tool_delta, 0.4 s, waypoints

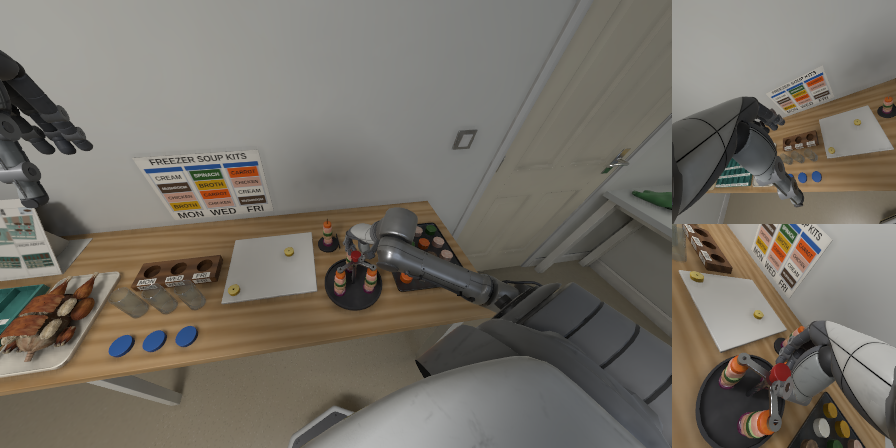R 67 579 446, -1 100 0, -62 0 78, 24, tips 15 31 134, 26 72 135, 7 72 135, -11 47 60. L -308 127 225, 0 100 0, 49 0 -87, 104, tips 9 10 133, 25 -112 135, 6 -113 135, -11 -113 131. Base. Head -29 44. Camera 763, 0 70 71, 100 0 0

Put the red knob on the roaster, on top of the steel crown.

R502500502500499585485t499508498i499495499m500495499r500499500 L500499500500500500500 B500500500
